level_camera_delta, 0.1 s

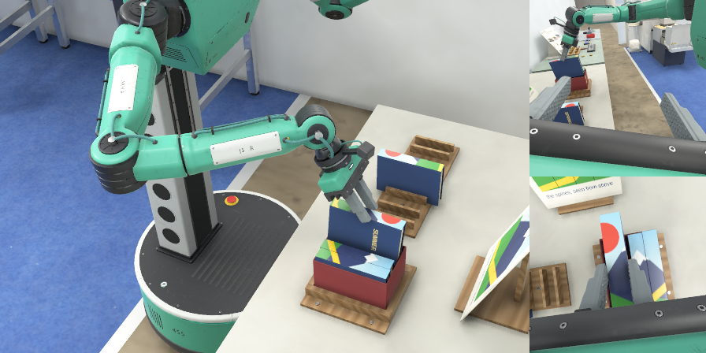R 118 1122 1139, 46 86 -23, -46 0 -89, 25. L 199 999 1771, -57 7 -82, -78 27 56, 110. Base. Camera 1338, -5 67 74, 100 8 0

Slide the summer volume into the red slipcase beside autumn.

R494523501498500496475 L500500500500500500500
